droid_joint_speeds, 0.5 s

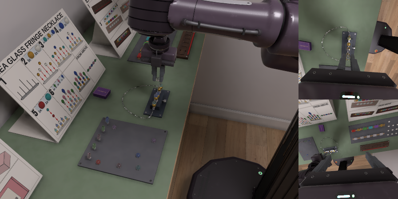R joints 135 22 -129 85 -75 42 144, 539 -166 360, 0 0 -100, 0 -100 0, 110. L joints 96 17 -111 98 -70 3 86, 438 34 118, 0 0 -100, -100 -9 0, 13. Torso joints 781. Camera 206 757 724, 25 -68 -68, -94 -35 1

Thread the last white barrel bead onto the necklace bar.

[0.00, 0.00, 0.00, 0.00, 0.00, 0.00, 0.00, 0.00, -0.04, -0.01, -0.02, -0.03, 0.02, -0.03, 0.00, 1.00, 0.000]
